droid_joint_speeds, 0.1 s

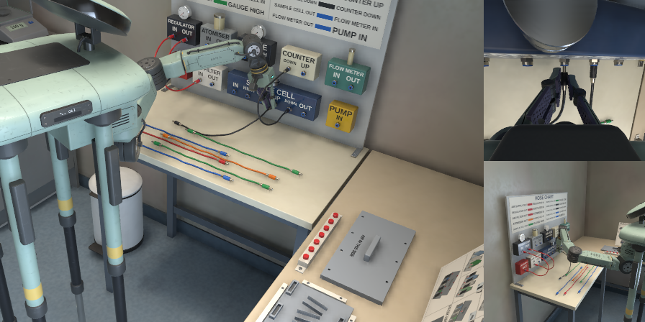R joints -45 98 76 81 -92 -84 -55, 877 -3 117, 34 -17 -93, 25 -93 26, 11. Torso joints 616. Base. Camera -470 -1130 984, 62 57 -54, 71 -70 8

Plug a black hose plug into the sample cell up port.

[0.07, -0.03, 0.02, -0.17, 0.07, 0.05, 0.13, 1.00, 0.000, 0.000, 0.000, 0.00]
